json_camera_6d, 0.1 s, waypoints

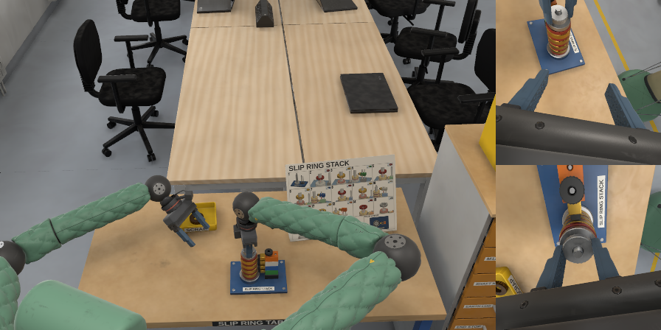R 1 286 1710, 2 76 65, 15 64 -76, 36. L -166 234 1697, 63 75 20, -48 58 -66, 80. Base. Camera 1490, -3 -76 -65
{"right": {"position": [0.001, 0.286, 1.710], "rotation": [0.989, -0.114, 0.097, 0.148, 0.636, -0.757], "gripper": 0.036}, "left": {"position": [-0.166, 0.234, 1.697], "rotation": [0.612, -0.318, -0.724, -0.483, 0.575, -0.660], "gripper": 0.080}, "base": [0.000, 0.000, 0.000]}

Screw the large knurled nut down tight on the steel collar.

{"right": {"position": [0.002, 0.278, 1.703], "rotation": [0.987, -0.123, 0.106, 0.161, 0.634, -0.756], "gripper": 0.048}, "left": {"position": [-0.167, 0.234, 1.698], "rotation": [0.612, -0.316, -0.726, -0.484, 0.577, -0.658], "gripper": 0.080}, "base": [0.000, 0.000, 0.000]}
